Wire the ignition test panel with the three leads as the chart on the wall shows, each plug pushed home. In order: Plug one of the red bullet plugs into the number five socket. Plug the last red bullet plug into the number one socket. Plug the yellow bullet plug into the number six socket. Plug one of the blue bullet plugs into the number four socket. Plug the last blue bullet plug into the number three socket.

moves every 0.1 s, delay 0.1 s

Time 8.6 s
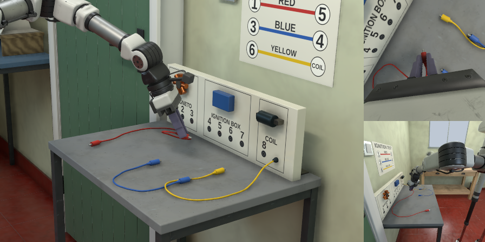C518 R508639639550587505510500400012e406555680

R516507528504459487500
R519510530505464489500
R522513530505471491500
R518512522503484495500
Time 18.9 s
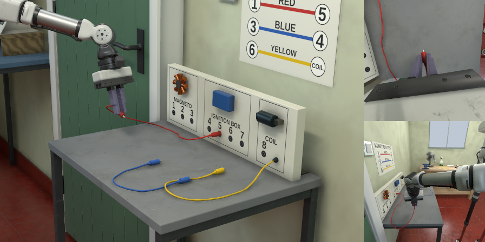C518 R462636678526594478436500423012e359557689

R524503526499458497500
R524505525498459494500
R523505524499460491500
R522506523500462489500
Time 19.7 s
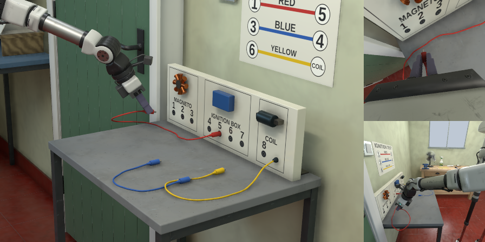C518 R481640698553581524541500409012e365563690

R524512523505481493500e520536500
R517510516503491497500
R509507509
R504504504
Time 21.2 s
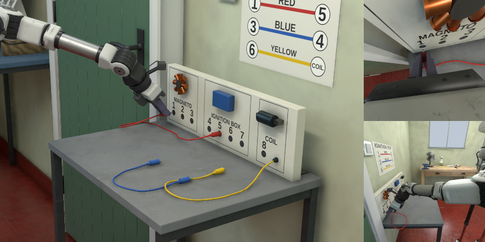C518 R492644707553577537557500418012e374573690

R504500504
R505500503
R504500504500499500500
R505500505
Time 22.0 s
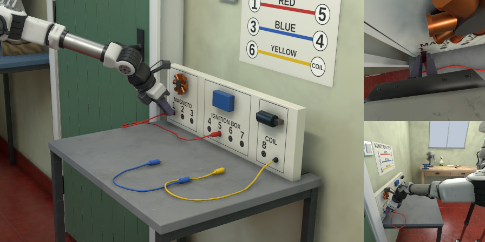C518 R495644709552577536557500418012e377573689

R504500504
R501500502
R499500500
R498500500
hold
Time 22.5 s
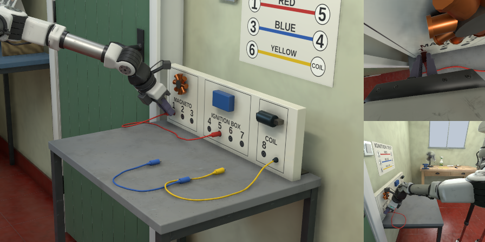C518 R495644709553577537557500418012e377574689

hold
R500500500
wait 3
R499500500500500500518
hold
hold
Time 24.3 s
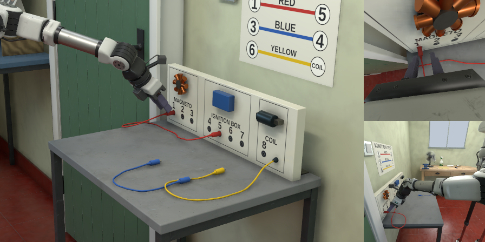C518 R491637698551578536557500418030e374569690

R504486445491498512506
R508490442490498514500e539481494
R510493441490499513500
R513495441492498511500
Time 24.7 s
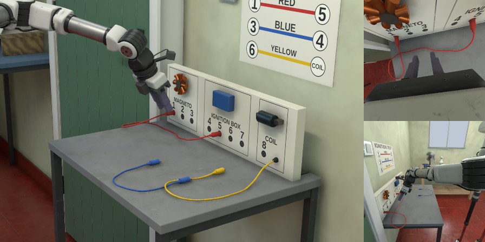C518 R493632673535590526560500420034e388562687

R515496442494498508500
R517499443496498505500
R519500445498498502500
R521501447502498498500
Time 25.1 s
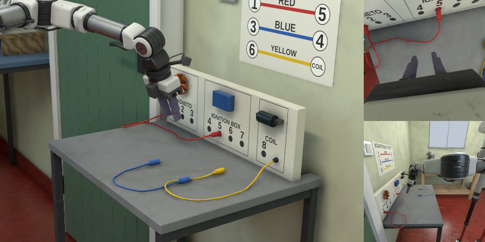C518 R501631645527594522563500422036e407562680

R522503448505498494500
R523505448507498492500
R525507450509498490500
R527509451511498488500
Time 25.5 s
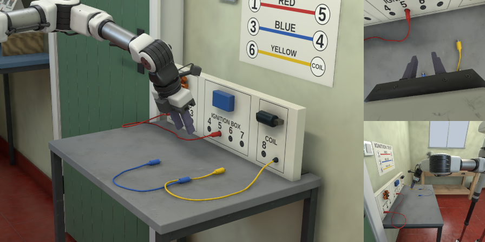C518 R511634623539586534565501424036e425563669

R527513453511499487500
R525518460508499491500
R521522469504499495500
R514520482502500498500
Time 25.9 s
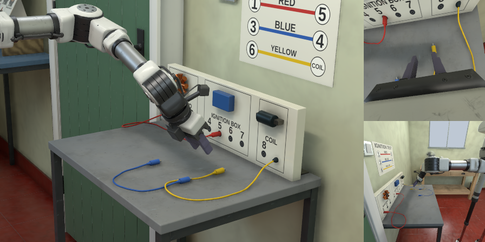C518 R520640607547577542567500425036e440569652

R507515494
R504508499
R502503500
R500501500
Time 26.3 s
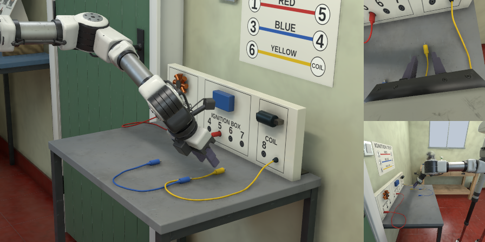C518 R523645606548577543566501425036e442572649

hold
hold
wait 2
R504504502500501500492
R507508504
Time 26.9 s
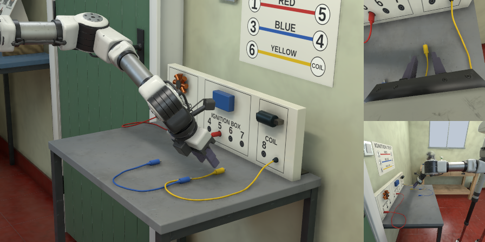C518 R523645606548577543566501425036e442572649

R509511505499501499500
R511512506
R510512507
R508510506
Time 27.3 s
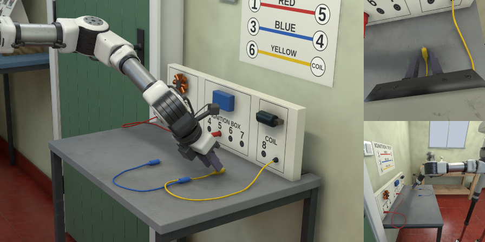C518 R527650608549577542565499424028e442575648

R506507505
R504505503
hold
hold
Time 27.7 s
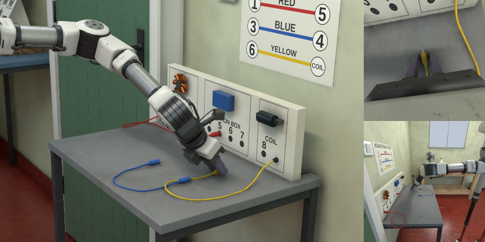C518 R529653610549577542565499424028e442577648

R500500500500500500472
hold
hold
hold
hold
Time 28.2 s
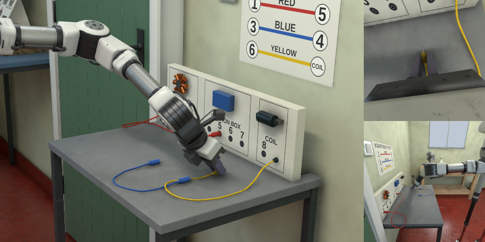C518 R529653610549577542565499424012e442577648

hold
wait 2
R499490502
R498479506500501500500
R495471519500503500500
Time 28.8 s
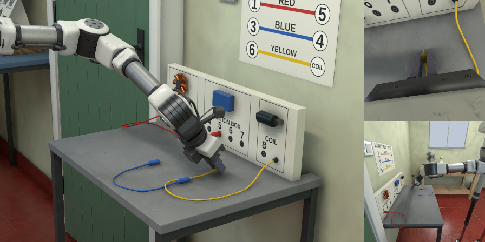C518 R529648611549577541565499424012e441574650

R492469533500504500500
R491479548500505500500e472479535
R493493555500505501500
R501505554500504501500
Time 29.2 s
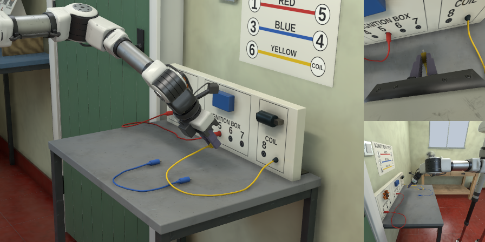C518 R526639630552577538559500419012e430566664

R508513547500504500500
R511513532
R509509516
R506504506
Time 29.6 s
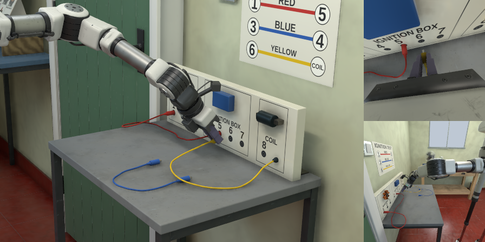C518 R530644645553577536556500417012e426569668

R503502503
hold
hold
hold
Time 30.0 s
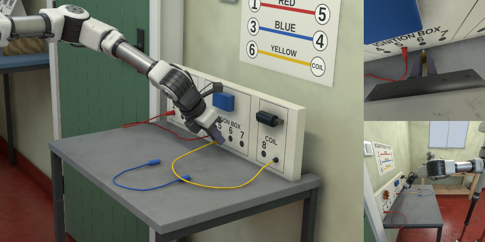C518 R531645645553577536556500417012e426569668

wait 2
R503499501
R505498502
R506498503
R506499503
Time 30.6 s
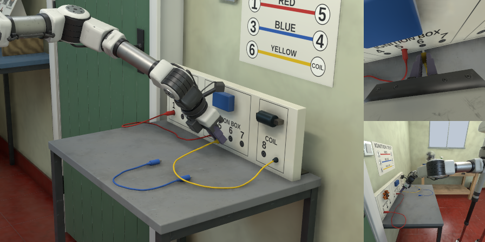C518 R533644647553577536556500417012e427569667

R505500503
R505500503
R505499503
R505499503
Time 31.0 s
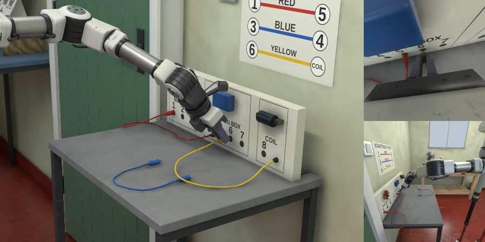C518 R535644647553577536556500417012e428570666

R506499504
R507499505
R507499505
R508499505
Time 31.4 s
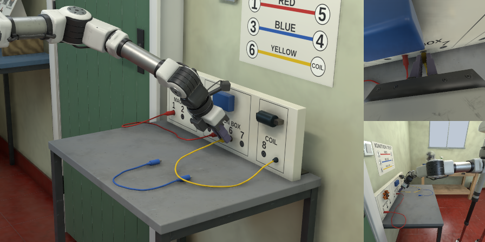C518 R535644648552578536556500417012e428570665

R508499505
R504499503
R502499501
R499499499
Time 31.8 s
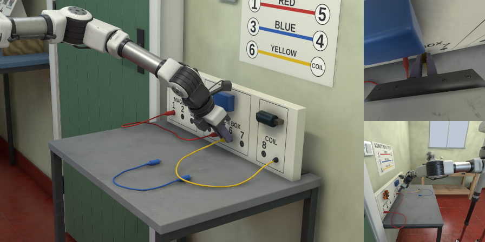C518 R536644649552577536557500418012e428570665

hold
R499499499
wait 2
R499499499500501500518
hold
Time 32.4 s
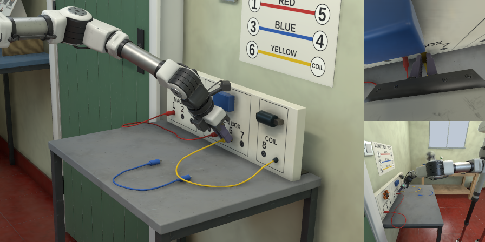C518 R536644649553577536556500417012e428570666

R499499499500500500500
R499499499
hold
hold
hold
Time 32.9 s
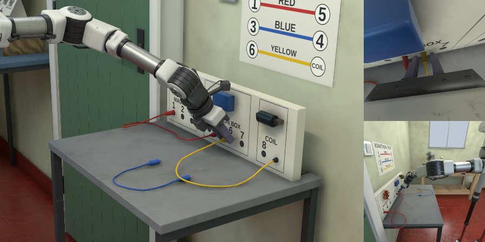C518 R536644648553577536556500417030e428570666

hold
R495493496e498491502
R489486490500501500500
R483479478499507502500
R479476465497514505500
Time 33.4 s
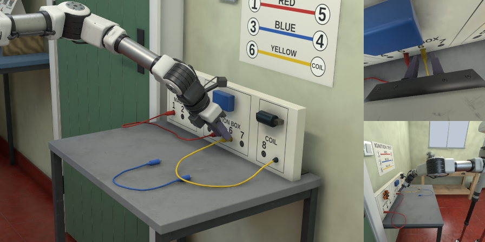C518 R531639643554577533552500415030e426565668

R477479454496521508500
R477485445496526510500
R478493441496529511500
R480499439497530511500e506490494
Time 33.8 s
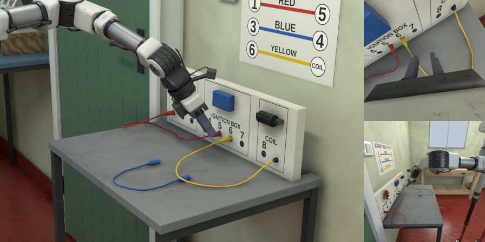C518 R521632621551586510518501402030e423558670

R482506439498530511500
R484512441499529511500
R487518448500524510500
R490522458501518507500
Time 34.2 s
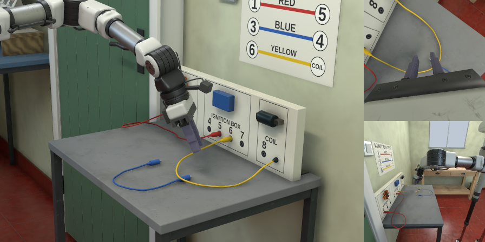C518 R513637596536593491477500403030e430559663

R494521474501510504500
R497515489
R499508496
R500504499
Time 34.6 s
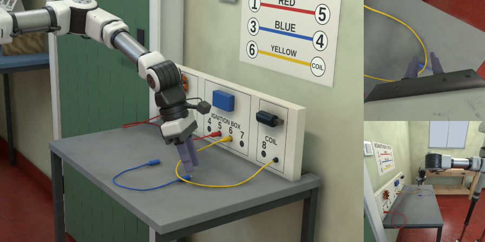C518 R512644589532594489469500405030e434562660

hold
hold
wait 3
R501504499500499500497
R503509499500498500496
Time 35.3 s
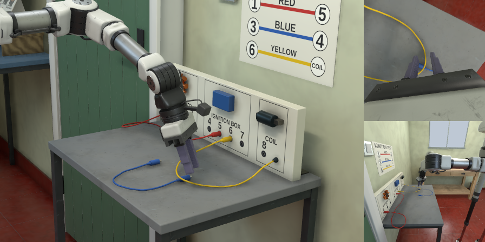C518 R512645589532594490469500405030e434563659

R504513499
R505514498500499500500
R505514498500498499500
R505513498500498499496
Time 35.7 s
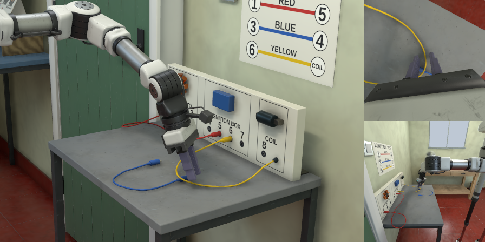C518 R513650588533594490471500404026e436567657

R503510499
R502506499
hold
hold
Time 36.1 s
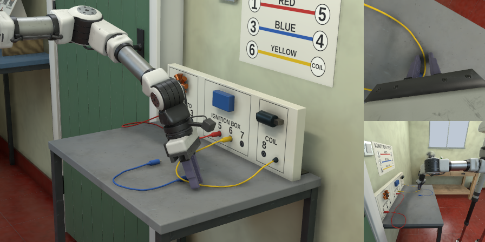C518 R515654588533594491473500404022e437569656

R500500500500500500478
hold
hold
hold
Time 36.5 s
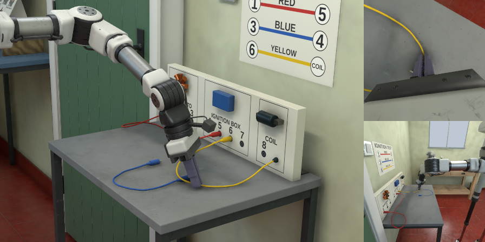C518 R515654588533594491473500404003e437569656

hold
hold
R501491500
R505481500
R513476500500502500500
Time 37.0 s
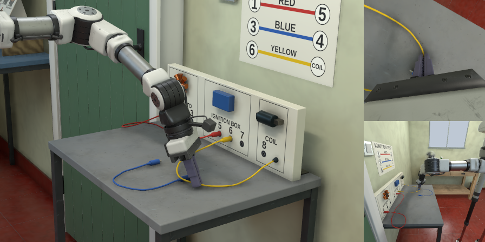C518 R516650588533594491473500404003e437567656

R522477499500504500500
R530483498500508500500
R535491498500511500500
R536501497499511500500
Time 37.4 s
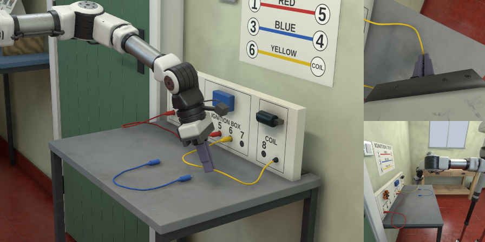C518 R528642587531594487462500408003e441566650

R535508497499511500500
R532516498500510499500
R527521498500508499500
R517521499500505499500
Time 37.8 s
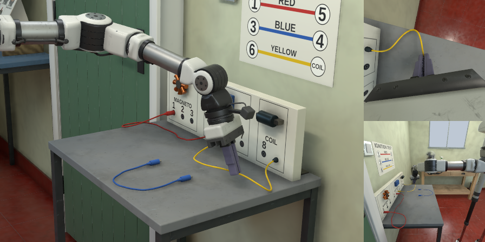C518 R540647586529594482450499414003e447574639

R507517500500502499521
R502509501501500500500
R501503500
hold
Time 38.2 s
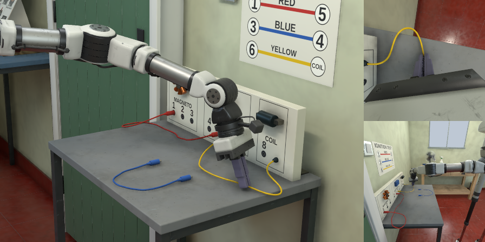C518 R544653586528594482447500415008e448577636

hold
hold
hold
hold
R496492501
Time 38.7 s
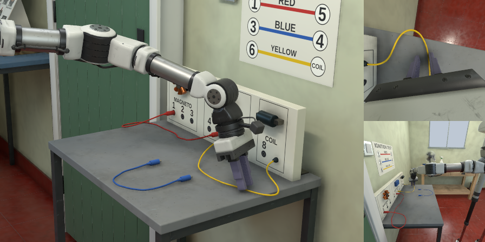C518 R544653586528594482447500415024e448577636

R491484503500498500500
R482476505500490501500
R471473505501480502512
R462475505501470502500
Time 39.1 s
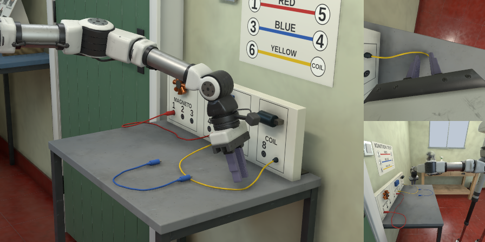C518 R538645587530594485457500410024e445569645

R457480505501463500500
R456486504501462495500e485477519
R456491504501463490500e487486516
R458496505503464485500e492489509
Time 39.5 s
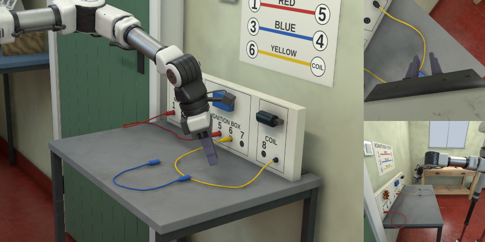C518 R519637589538593504508501400036e439558653

R461501506506466483500
R466511506508471484500
R473517506509477486500
R484518505506487492500
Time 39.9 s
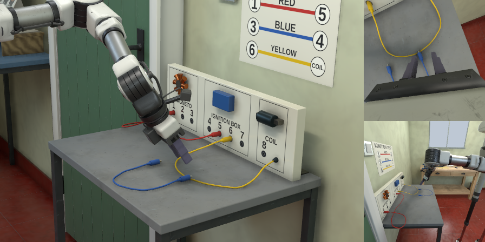C518 R502640592552578534555500417036e441559650

R495514503502495497500
R500509502
hold
R500501500
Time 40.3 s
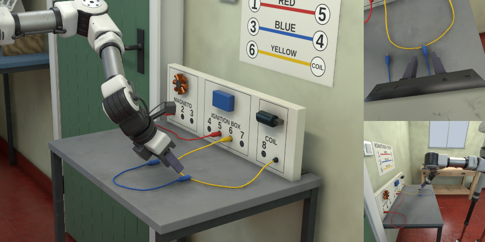C518 R501644593552576538559500419036e442562649

hold
hold
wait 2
R503504502500500500492
R506509504
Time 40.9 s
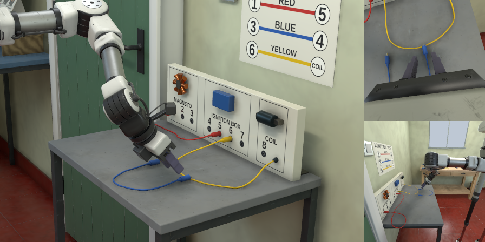C518 R501645594552576538559500419036e442562649

R509512505500499501500
R510513505
R509513506500499500500
R508512506
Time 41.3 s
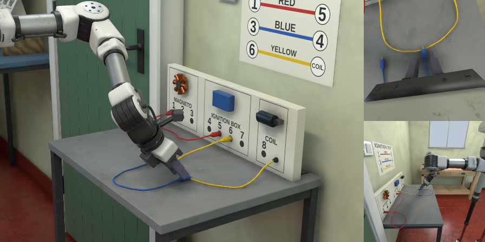C518 R505651596551577539560500420028e443566648

R506508504
R504505503
hold
hold
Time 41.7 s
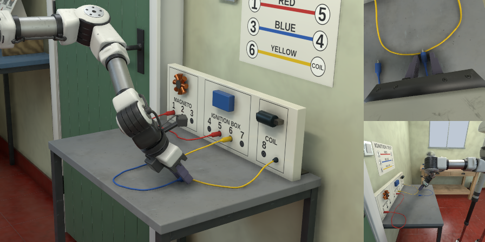C518 R507653597551577538560500420028e443567648

hold
R501501501500500500472
hold
hold
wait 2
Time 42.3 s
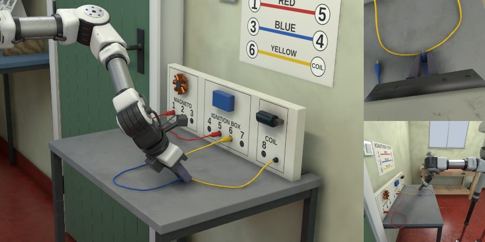C518 R508653597552577539560500420012e443567648

hold
hold
hold
R499492502
R498482506
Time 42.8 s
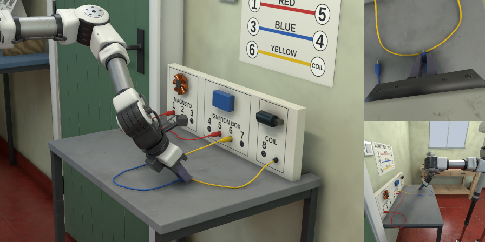C518 R507652598551577539560500420012e442567649

R497473518
R496471531e480473524
R495474544500501500500
R495481551
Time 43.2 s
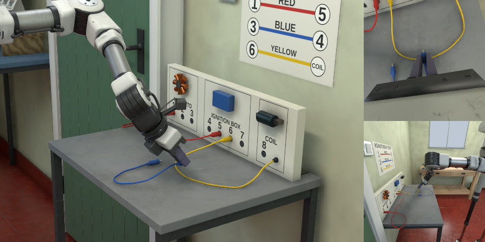C518 R506641607552576538560500420012e434556659

R496488555500501500500
R499493557500501500500e465486527
R501498557e467488523
R503502557500501500500
